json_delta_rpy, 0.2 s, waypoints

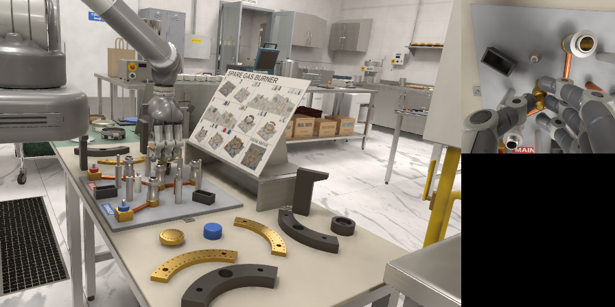R 416 261 101, 0 0 -100, 6 -100 0, 9, tips 0 -15 176, 30 9 176, 0 18 179, -30 8 176. Base. Camera 66 -740 405, 49 83 -27, 87 -49 8

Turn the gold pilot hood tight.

{"arm": {"position": {"x": 0.3, "y": -0.4, "z": -0.2}, "rotation": {"roll": 0.0, "pitch": 0.0, "yaw": -27.0}, "grip": 0.00, "thumb": {"thumb_x": 0.0, "thumb_y": 8.2, "thumb_z": -3.2}, "index": {"index_x": 0.0, "index_y": -0.6, "index_z": 0.1}, "middle": {"middle_x": 0.0, "middle_y": -10.9, "middle_z": -3.4}, "ring": {"ring_x": 0.0, "ring_y": 0.1, "ring_z": 0.0}}}
